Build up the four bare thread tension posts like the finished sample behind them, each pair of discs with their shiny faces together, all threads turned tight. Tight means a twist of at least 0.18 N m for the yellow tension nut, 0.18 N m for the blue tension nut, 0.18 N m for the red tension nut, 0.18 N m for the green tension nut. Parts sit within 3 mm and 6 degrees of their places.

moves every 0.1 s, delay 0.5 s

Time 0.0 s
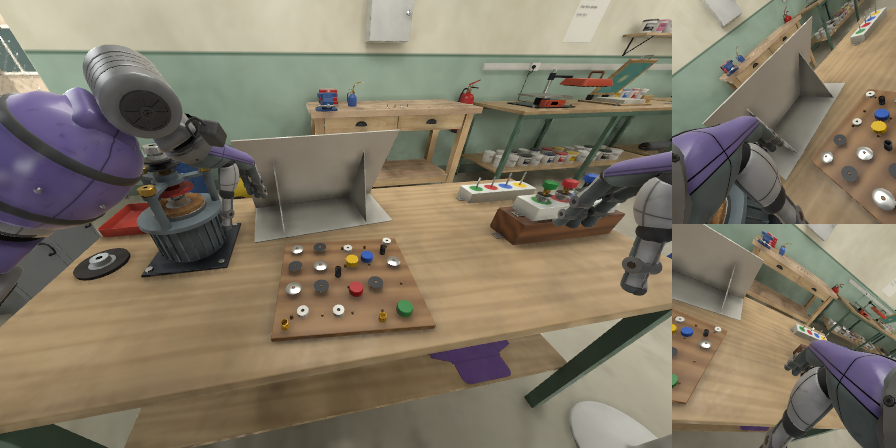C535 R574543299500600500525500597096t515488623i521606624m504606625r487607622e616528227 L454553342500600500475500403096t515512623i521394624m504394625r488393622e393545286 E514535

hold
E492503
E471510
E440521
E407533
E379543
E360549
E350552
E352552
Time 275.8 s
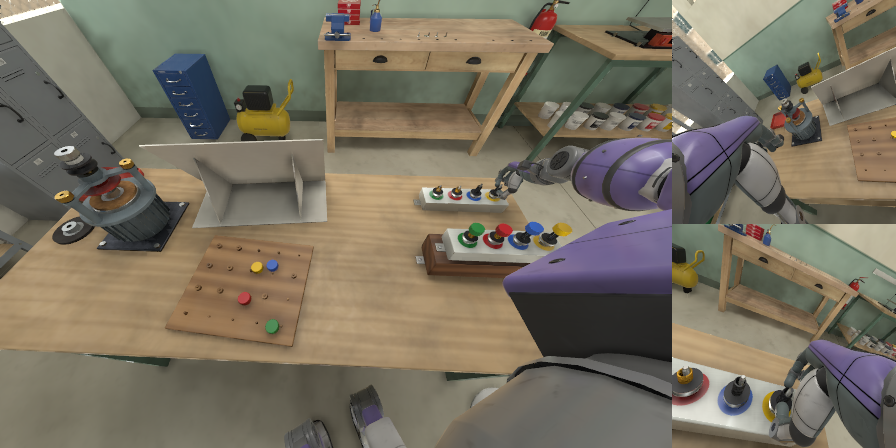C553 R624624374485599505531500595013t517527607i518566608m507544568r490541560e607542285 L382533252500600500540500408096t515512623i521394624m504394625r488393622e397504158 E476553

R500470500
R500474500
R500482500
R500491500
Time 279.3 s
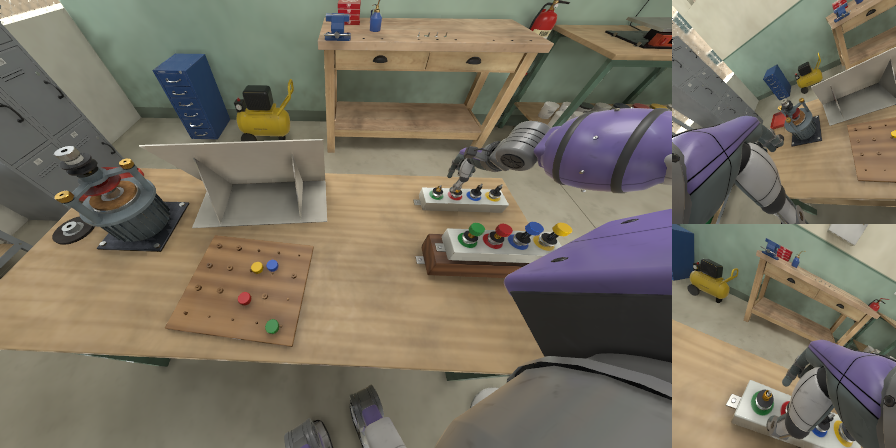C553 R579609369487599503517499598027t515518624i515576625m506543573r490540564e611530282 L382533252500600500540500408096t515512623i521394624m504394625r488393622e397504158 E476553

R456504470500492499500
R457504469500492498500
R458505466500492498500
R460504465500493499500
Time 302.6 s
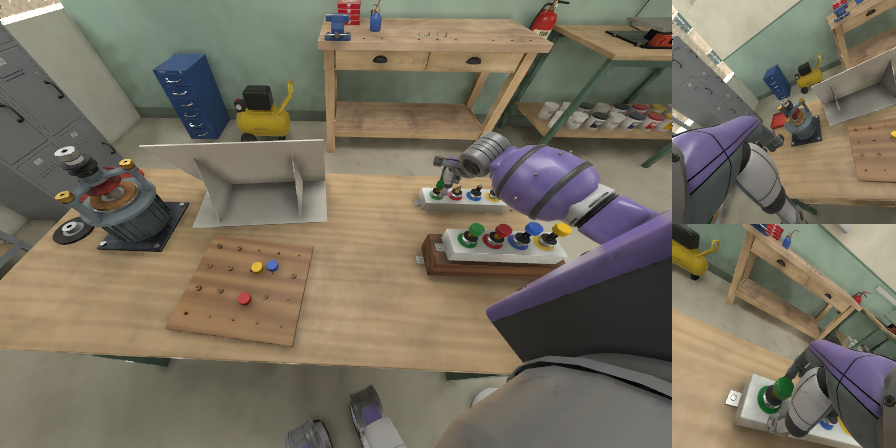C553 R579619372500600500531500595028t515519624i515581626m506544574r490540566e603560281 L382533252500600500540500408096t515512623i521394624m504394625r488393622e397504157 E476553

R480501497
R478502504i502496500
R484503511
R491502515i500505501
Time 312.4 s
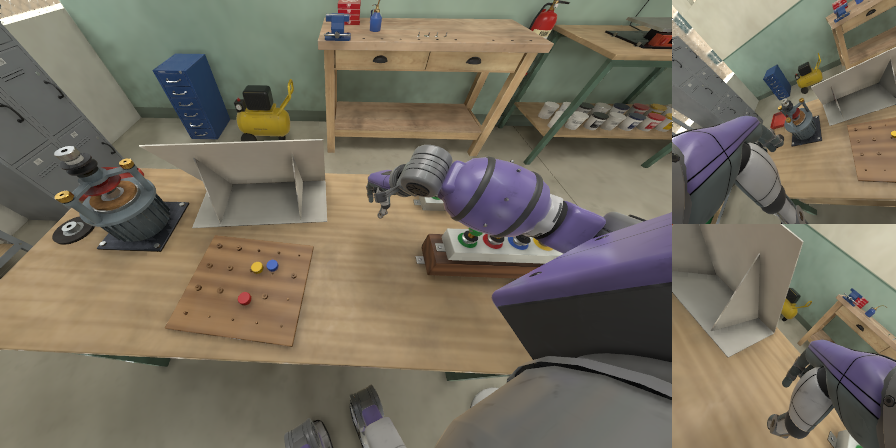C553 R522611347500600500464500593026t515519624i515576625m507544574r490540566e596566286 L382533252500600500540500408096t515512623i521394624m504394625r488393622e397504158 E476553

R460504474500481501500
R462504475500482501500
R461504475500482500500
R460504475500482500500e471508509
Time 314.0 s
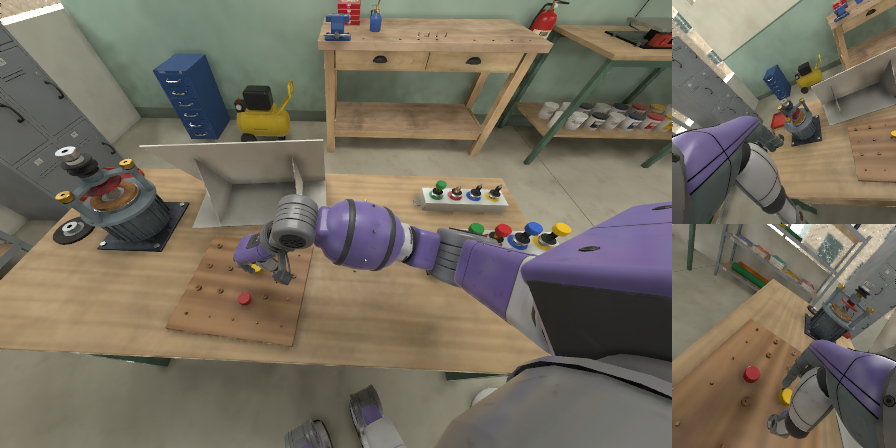C553 R452619304501600500401501517026t515519624i515576625m507544574r490540566e548586296 L382533252500600500540500408096t515512623i521394624m504394625r488393622e397504158 E476553

hold
hold
R501503499
R503507499
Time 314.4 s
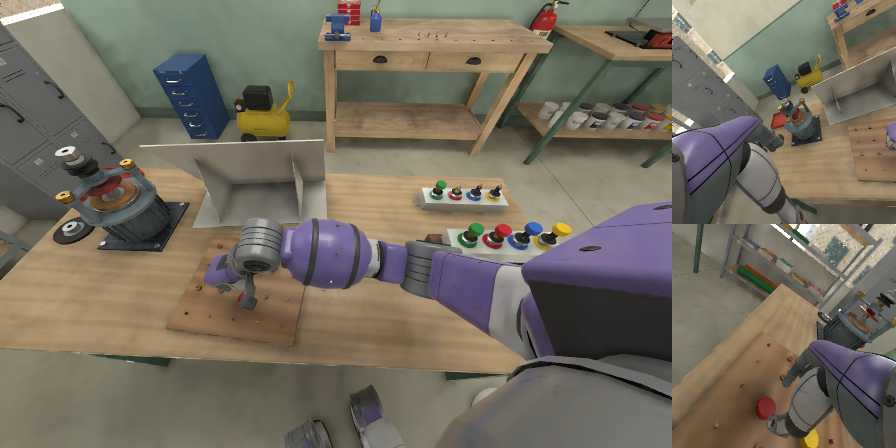C553 R440625296501600500401501515026t515519624i515576625m507544574r490540566e537589292 L382533252500600500540500408096t515512623i521394624m504394625r488393622e397504158 E476553

R504513498
R503516499
R501514499
R500510500
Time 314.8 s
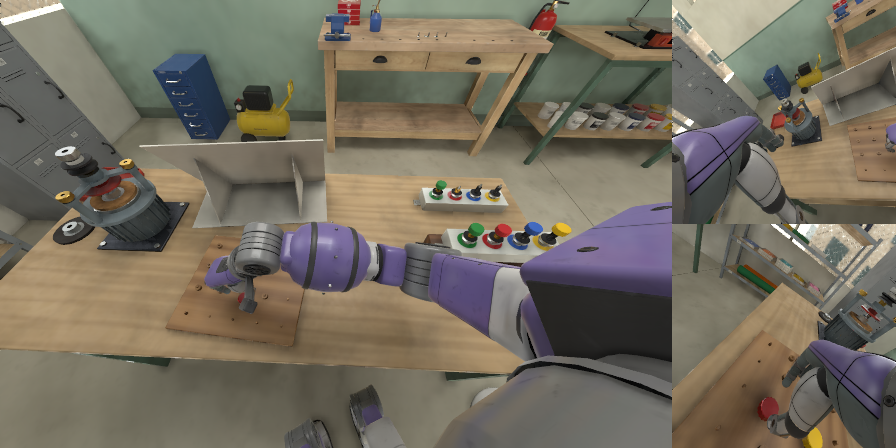C553 R440626296500600500401500515026t515519624i515576625m507544574r490540566e538590291 L382533252500600500540500408096t515512623i521394624m504394625r488393622e397504158 E476553

hold
R500501500
hold
hold
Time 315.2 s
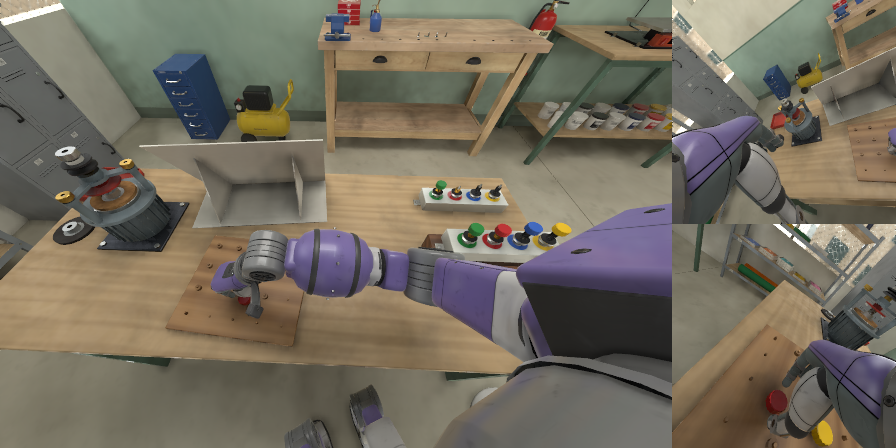C553 R441631295500600500401500515026t515519624i515576625m507544574r490540566e539591290 L382533252500600500540500408096t515512623i521394624m504394625r488393622e397504158 E476553

Rt500504500i500496500
R500500500
Rt500504500i500496500
Rt500503500i500496500
Rt500503500i500496500
Rt500503500i500496500
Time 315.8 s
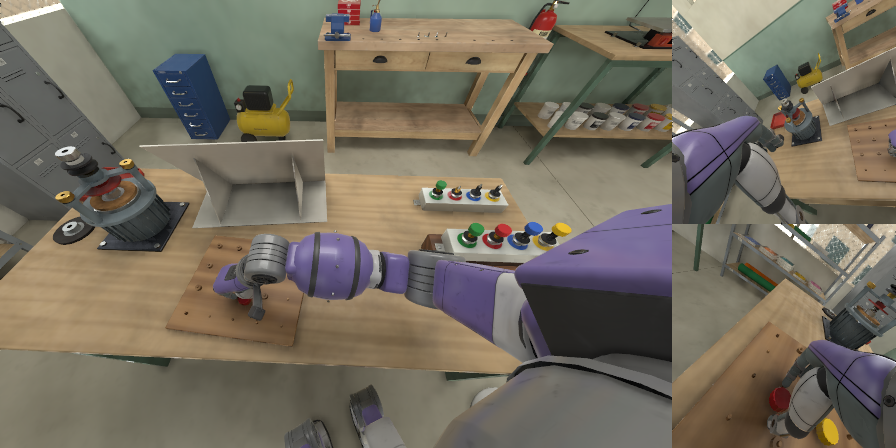C553 R441633295500600500401500515026t515519624i515576625m507544574r490540566e539591289 L382533252500600500540500408096t515512623i521394624m504394625r488393622e397504158 E476553

Rt500503500i500496500
Rt500504500i500496500
Rt500501500i500499500
Rt500505499i501494499m500500499
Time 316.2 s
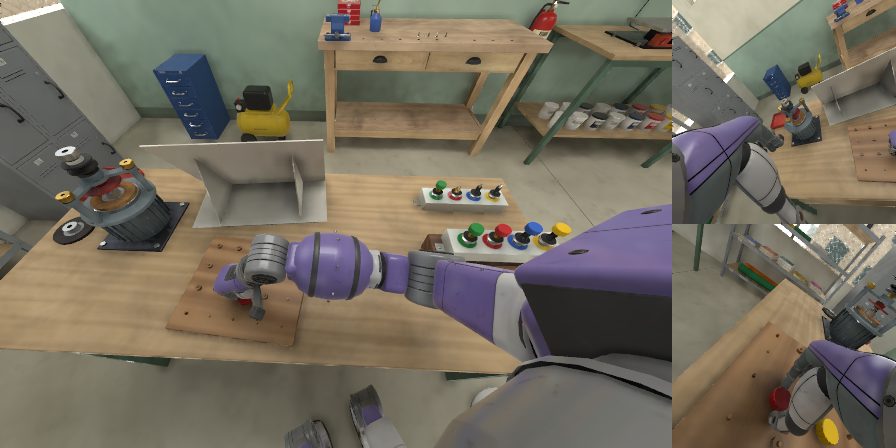C553 R441633295500600500401500515020t515523624i515571625m507544574r490540566e539591289 L382533252500600500540500408096t515512623i521394624m504394625r488393622e397504158 E476553

Rt501510497i502489497m500500497r500500497
Rt501513496i502486496
R500499500m500500497r500500497
R500496500t501514497i502486496m500500497r500500497
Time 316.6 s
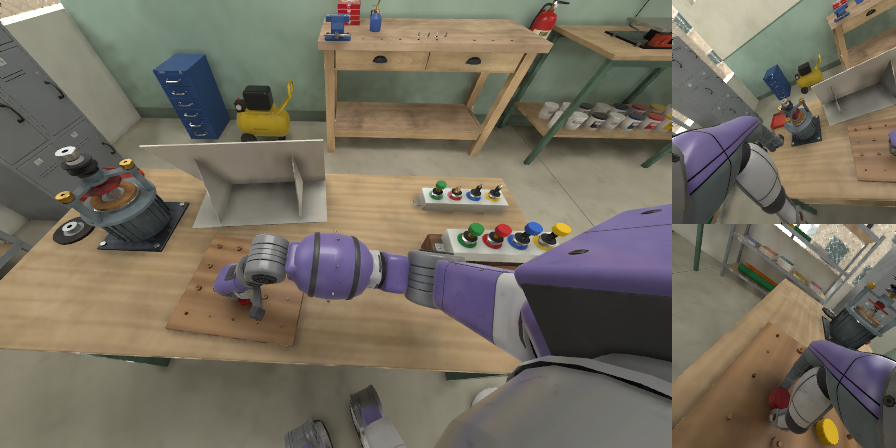C553 R441633295500600500401500515015t515525624i515568625m507544574r490540566e539591289 L382533252500600500540500408096t515512623i521394624m504394625r488393622e397504158 E476553

R500493500m500500497
R500491500m500500497r500501497
R500490500
R500488500m500500497r500501497
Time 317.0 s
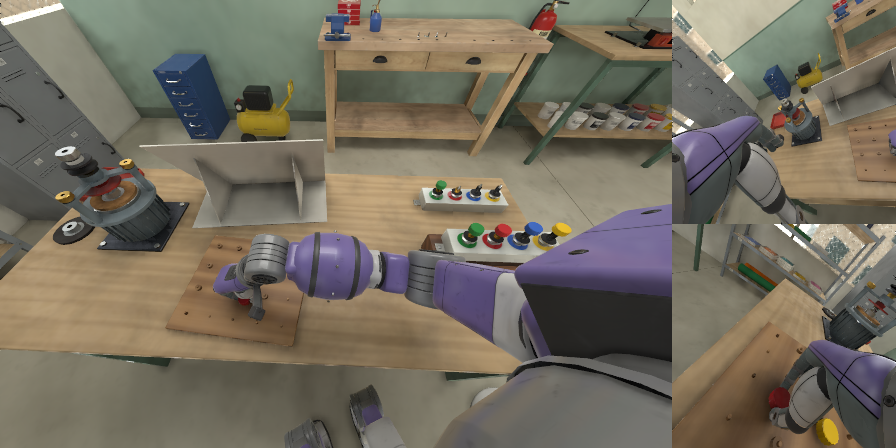C553 R441633295500600500401500515013t515527624i515566625m507544572r490540563e539591289 L382533252500600500540500408096t515512623i521394624m504394625r488393622e397504158 E476553

R500489500
R500491500m500500497r500501498
R500494500
R500497500
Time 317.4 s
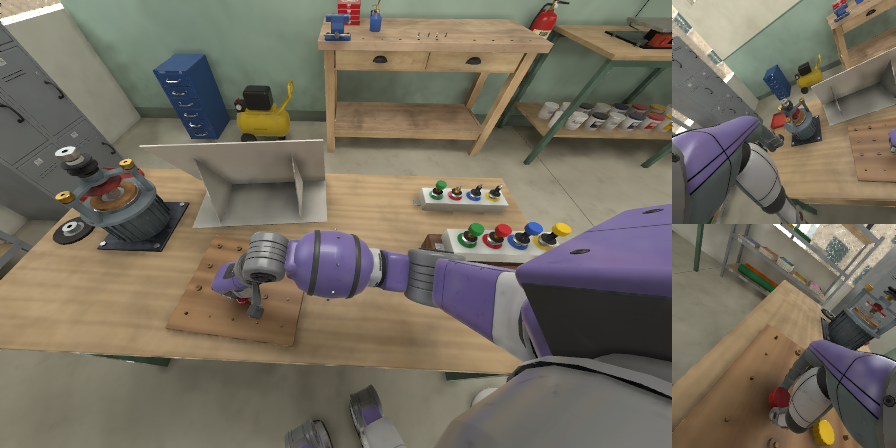C553 R441630295500600500401500515013t515527624i516566625m507544568r490541560e539591290 L382533252500600500540500408096t515512623i521394624m504394625r488393622e397504158 E476553

Rm500501498r500501499
hold
hold
R502495502
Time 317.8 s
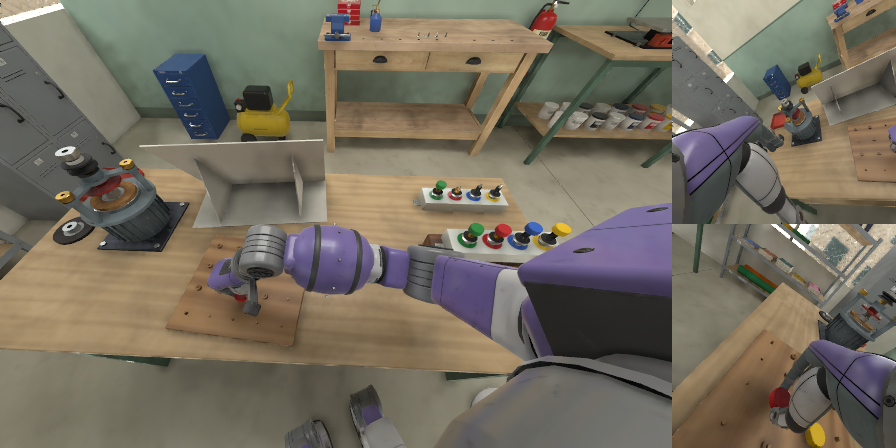C553 R441626295500600500401500515013t515527624i516566625m507544565r490542557e539590291 L382533252500600500540500408096t515512623i521394624m504394625r488393622e397504158 E476553

R507490505e506495508
R518488512
R530490519500501500500
R539492525500505500500
R544494528500509500500
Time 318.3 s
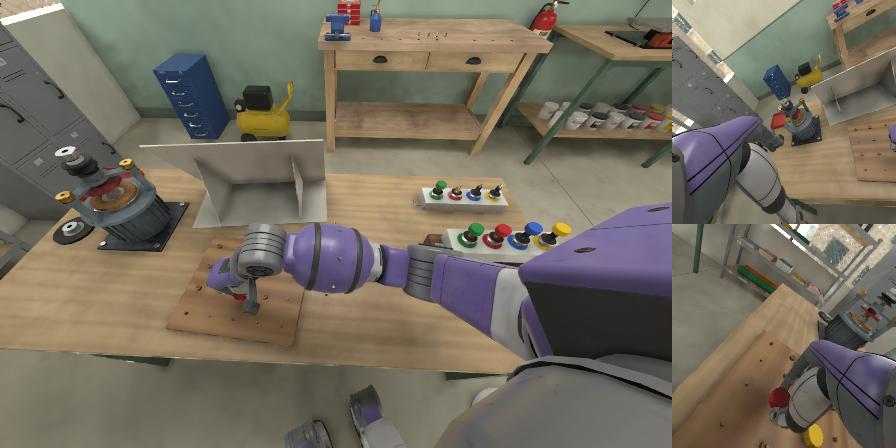C553 R441625295500600500401500515014t515527624i516566625m507545562r490543556e539590291 L382533252500600500540500408096t515512623i521394624m504394625r488393622e397504158 E476553

R545495529500513500500
R545495530500516500500
R543496529499517499500
R543495528499518499500
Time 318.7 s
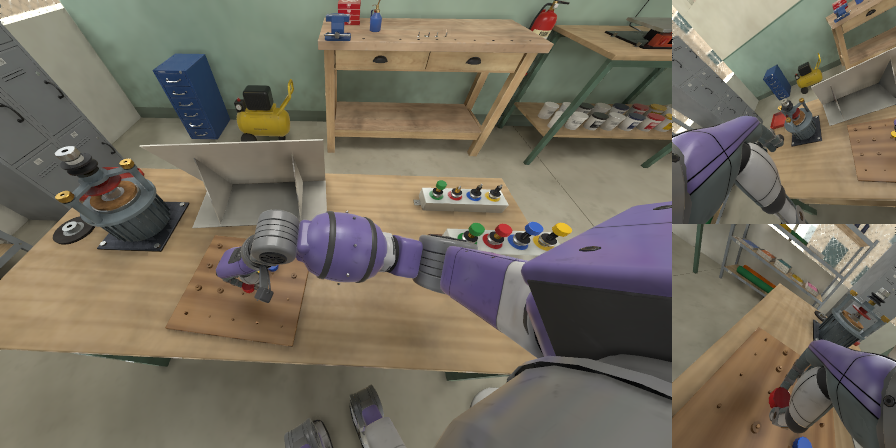C553 R449621300500600500401500516014t515527624i516566625m507545562r490543556e546587294 L382533252500600500540500408096t515512623i521394624m504394625r488393622e397504158 E476553

R543495528500519500500
R542495528501518500500
R543495528500518499500e531483495
R543495528500519499500e529482495
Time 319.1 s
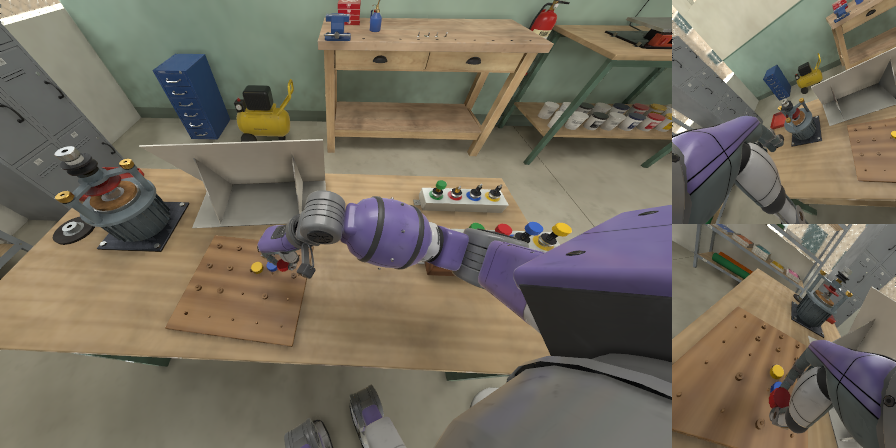C553 R468618312499600500406499533014t515527624i516566625m507545562r490543556e564584294 L382533252500600500540500408096t515512623i521394624m504394625r488393622e397504158 E476553

R543495528500519500500
R542495528500518500500
R543495529500518500500
R543496528500519499500
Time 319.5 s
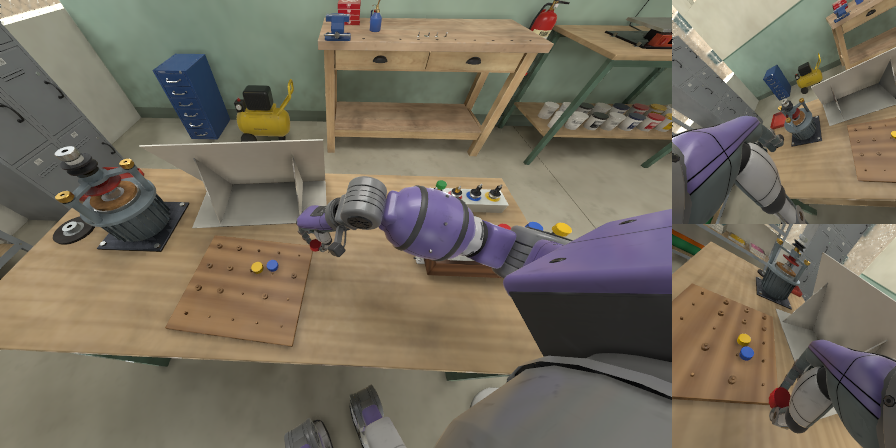C553 R487616324500600500418500558014t515527624i516566625m507545562r490543556e578579291 L382533252500600500540500408096t515512623i521394624m504394625r488393622e397504158 E476553

R544496528500519499500
R543495528501518500500
R543494528501518500500
R543495527500518500500
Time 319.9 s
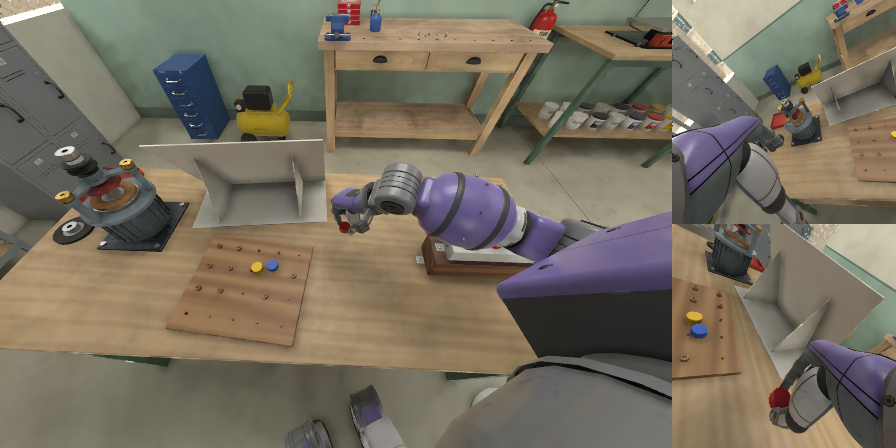C553 R505614336500600499437500578014t515527624i516566625m507545562r490543556e590571288 L382533252500600500540500408096t515512623i521394624m504394625r488393622e397504158 E476553

R544496526500519499500
R544496525500519499500e509485499
R546497524500519499500
R546496523500518500500
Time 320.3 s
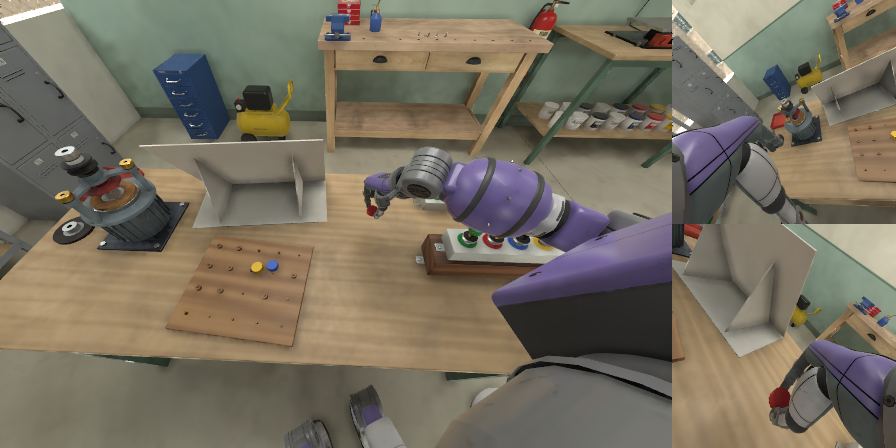C553 R524612348500600500461500592014t515527624i516566625m507545562r490543556e598564285 L382533252500600500540500408096t515512623i521394624m504394625r488393622e397504158 E476553

R547497521500518500500
R549497520501518499500
R549498518501516499500
R550499516500514500500
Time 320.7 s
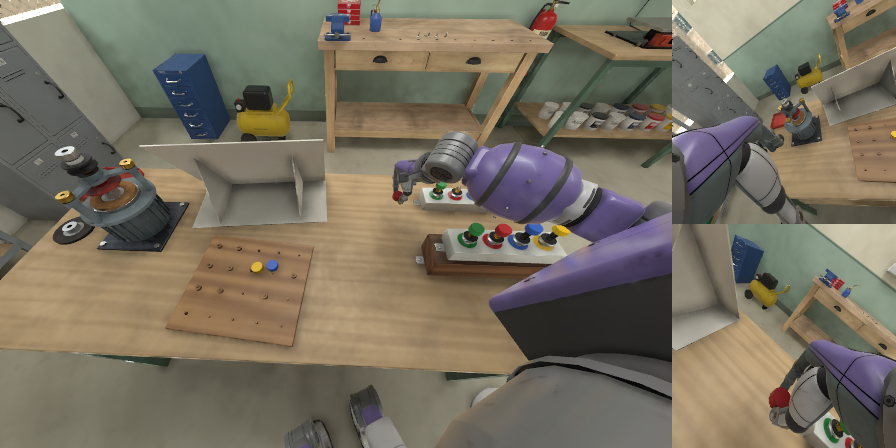C553 R543610359500600500488500599014t515527624i516566625m507545562r490543556e603557284 L382533252500600500540500408096t515512623i521394624m504394625r488393622e397504158 E476553

R550500514500510500500
R549501512500506499500
R540505508
R529510505
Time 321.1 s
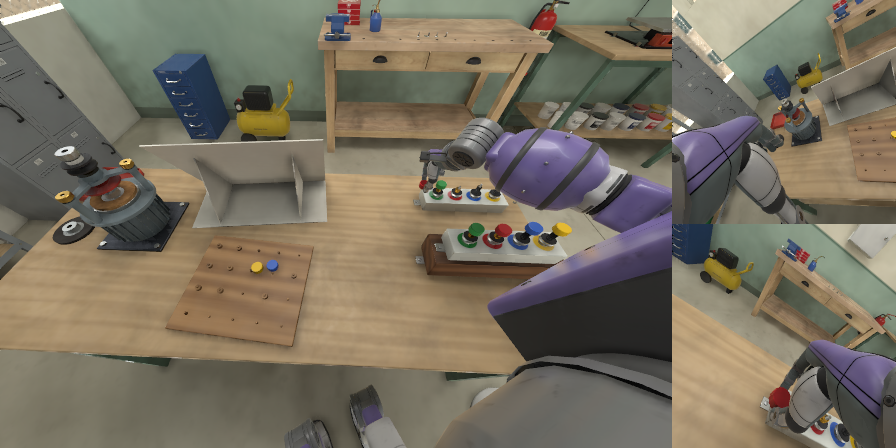C553 R564609368500600500515500599014t515527624i516566625m507545562r490543556e605552283 L382533252500600500540500408096t515512623i521394624m504394625r488393622e397504158 E476553

R517514503
R507514501
R502508500
R500503500
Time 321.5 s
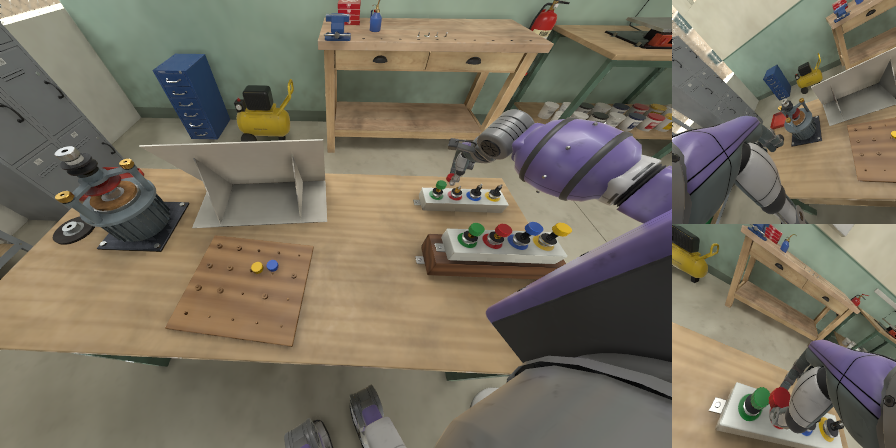C553 R585609374500600500531501595014t515527624i516566625m507545562r490543556e608548282 L382533252500600500540500408096t515512623i521394624m504394625r488393622e397504158 E476553

hold
hold
hold
R500501500t502514496i501487496
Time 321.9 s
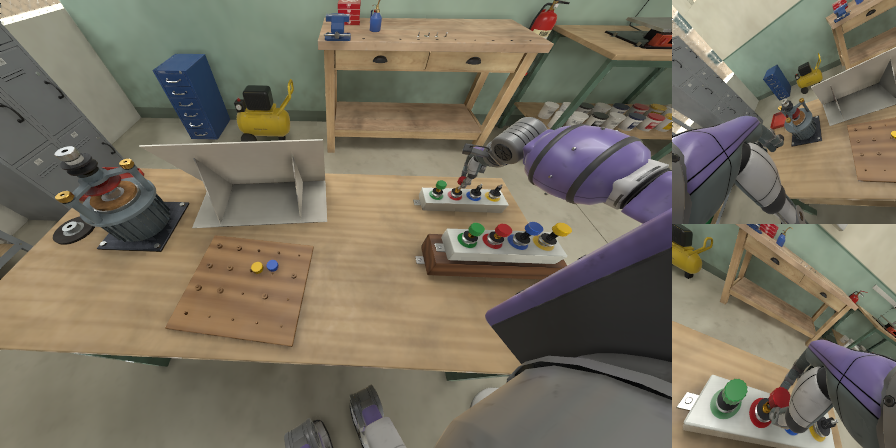C553 R594614375500600500531500595014t515527624i516566625m507545562r490543556e608549281 L382533252500600500540500408096t515512623i521394624m504394625r488393622e397504158 E476553

R500502500
R500503500
R500503500
R500503500
R499502500
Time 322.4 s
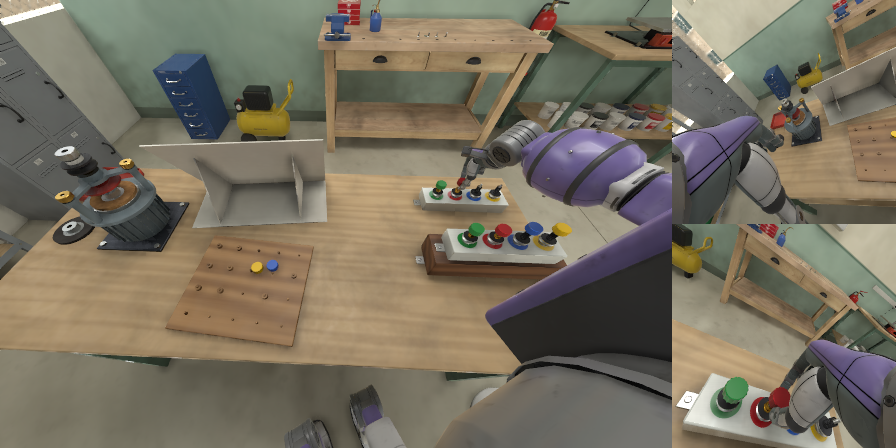C553 R594614376500600500531500595014t515527624i516566625m507545562r490543556e607549281 L382533252500600500540500408096t515512623i521394624m504394625r488393622e397504158 E476553

R499502500
R500502500
R500502500
hold
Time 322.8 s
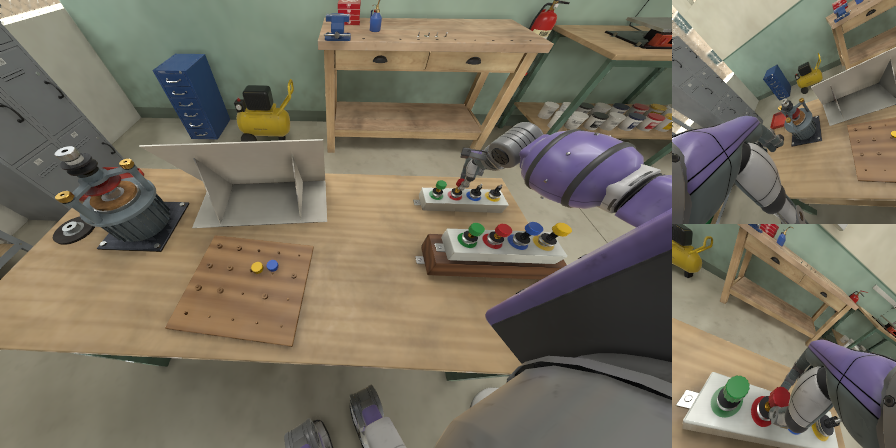C553 R594616375500600500531500595013t517527624i515566625m507545562r490543556e607550281 L382533252500600500540500408096t515512623i521394624m504394625r488393622e397504158 E476553

hold
Rt500507499i501493499
Rt500499500i500499500
Ri500501500
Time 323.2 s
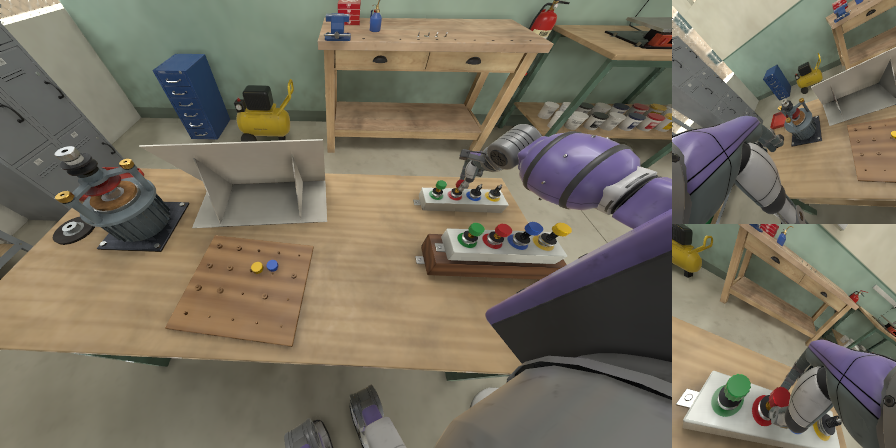C553 R594617375500600500531500595013t516527624i515566625m507545562r490543556e607551281 L382533252500600500540500408096t515512623i521394624m504394625r488393622e397504158 E476553

Rt500499500i500501500
Rt500498500i500502500
Rt500497500i500503500
Rt500495500i500505500m500499504r500498504
Rt499496500m500498507r500497506
Rt499497500m500499508r500497507
Rm499500506r500499506
R499501497m499500505
R497503492m500500502r500500502
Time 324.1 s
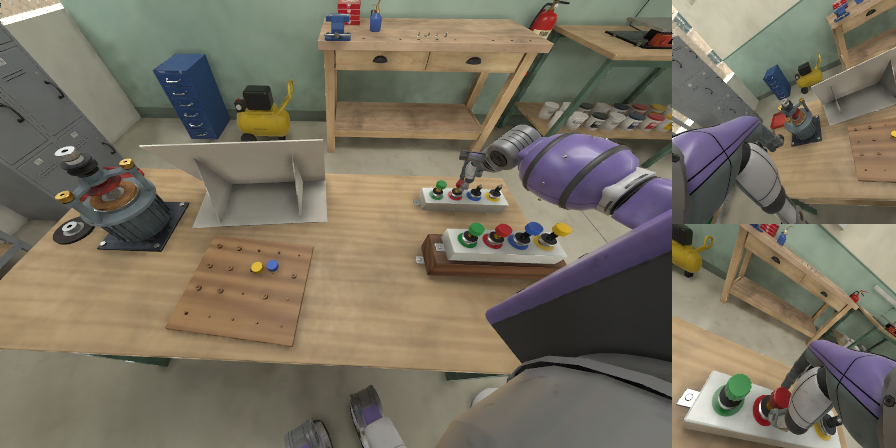C553 R594617375500600500531500595018t516524624i515570625m507545562r490543556e607551281 L382533252500600500540500408096t515512623i521394624m504394625r488393622e397504158 E476553

R499504488m500500502r500500501e507487495
R506502487
R509502485i501496500
R506502484i501493499
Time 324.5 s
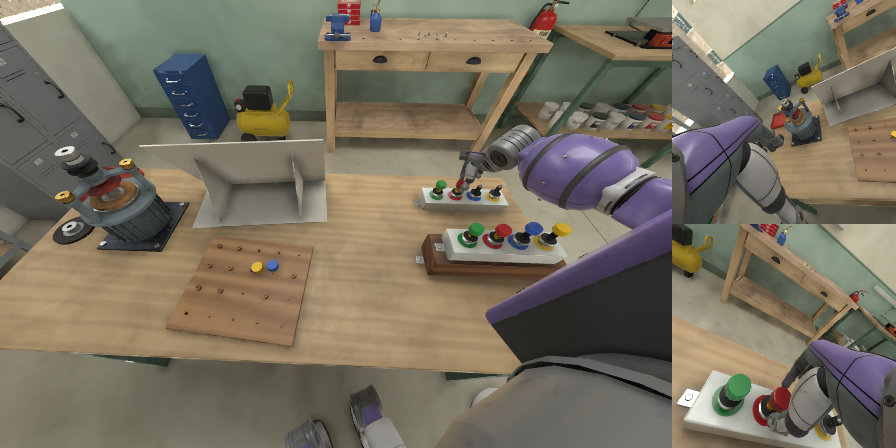C553 R594617375500600500531500595024t515520624i515574625m507543571r490540563e607551281 L382533252500600500540500408096t515512623i521394624m504394625r488393622e397504158 E476553

R499501484i501491499e506478498
R492501485500500501500i501490499e505491494
R486501489i502491499e503502493
R482501493i503490499e500505498
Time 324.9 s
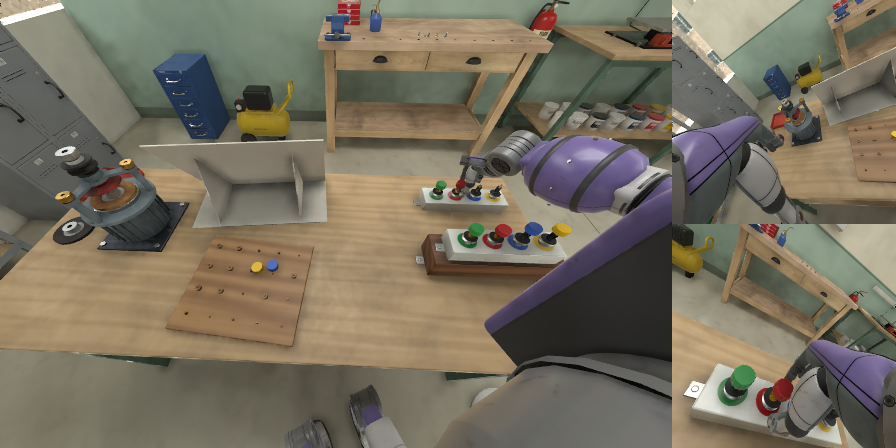C553 R594618372500600500531499595027t515520624i514580626m506543574r490540565e609546279 L382533252500600500540500408096t515512623i521394624m504394625r488393622e397504158 E476553

R480501500i503491500e497508503
R483503506
R489503511i501503501
R495501514i500505501
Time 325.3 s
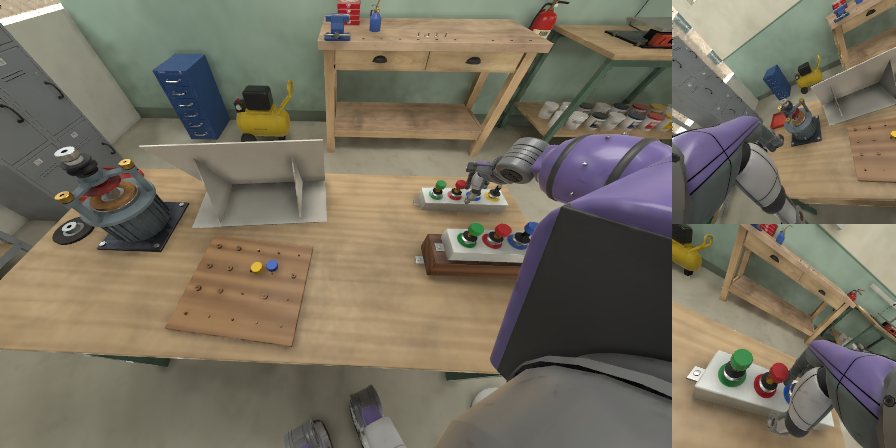C553 R595618366501600500532499595026t515520624i513578625m506543574r490540566e612539278 L382533252500600500540500408096t515512623i521394624m504394625r488393622e397504158 E476553

R501499515i499507501
R506500514i499508501
R511501510i498507501
R515501505i498507500
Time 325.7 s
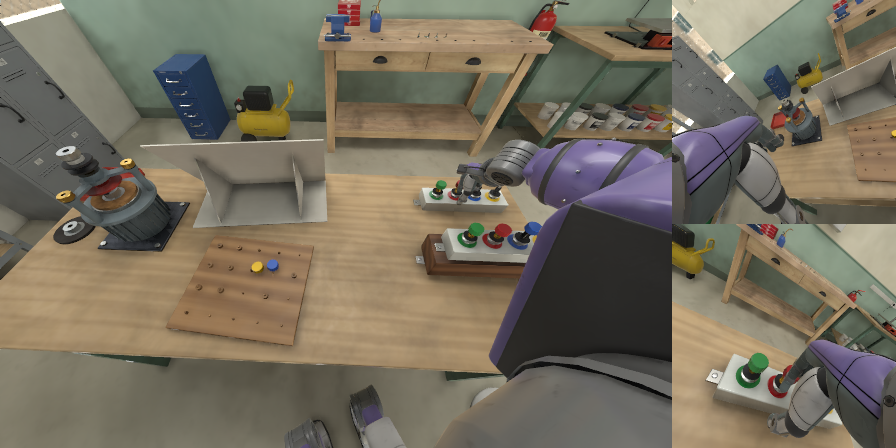C553 R589618365500600501532499595020t515520624i516566624m506543574r490540566e612542278 L382533252500600500540500408096t515512623i521394624m504394625r488393622e397504158 E476553

R518501499
R519501493i497502500
R514501488
R506500484i499494500
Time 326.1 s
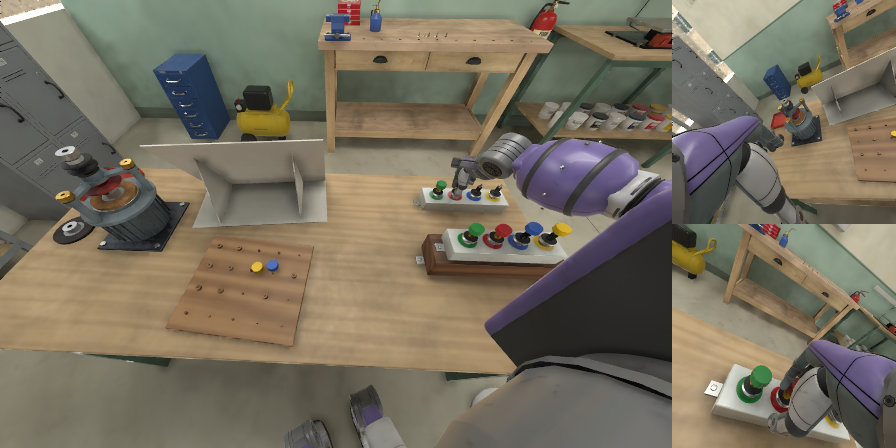C553 R588618371499600500531500595022t515520624i517570625m506543574r490540566e608550280 L382533252500600500540500408096t515512623i521394624m504394625r488393622e397504158 E476553

R499500484i500493499e506471501
R492500487i501492499e503483501
R487500490i501492499e502500496
R483500494i502491500e500509497
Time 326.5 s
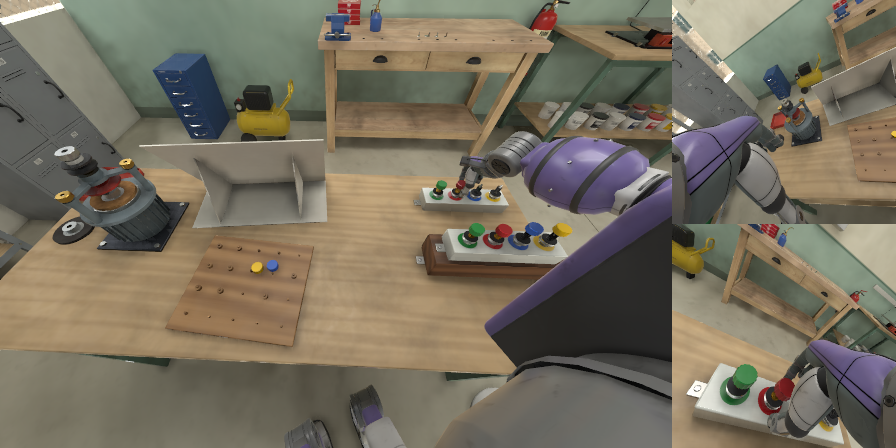C553 R594618371500600500531500595028t515520624i515581626m506543574r490540566e609547279 L382533252500600500540500408096t515512623i521394624m504394625r488393622e397504157 E476553

R480501500i502491500e498511500
R479502506i502495500
R487503512i501502500
R494502515i500505501
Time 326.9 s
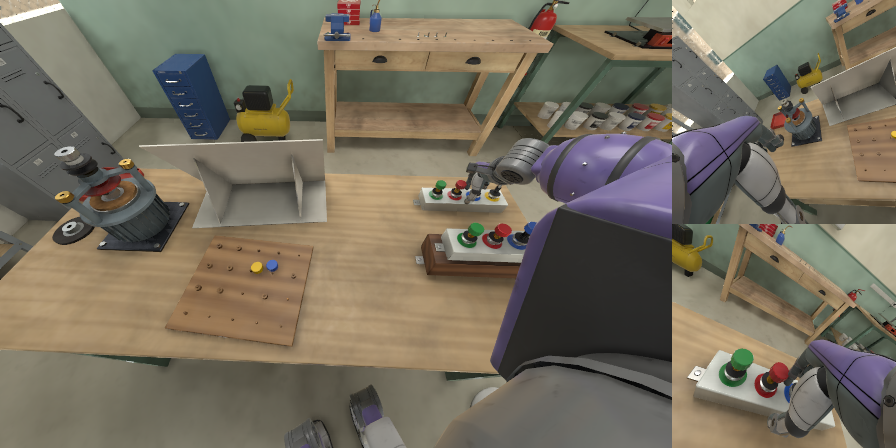C553 R595618366500600500532500595027t515520624i513579625m506543574r490540566e612537278 L382533252500600500540500408096t515512623i521394624m504394625r488393622e397504158 E476553

R500500515i499507501
R506500514i499508501
R512501511i499508501
R516501506i498508501
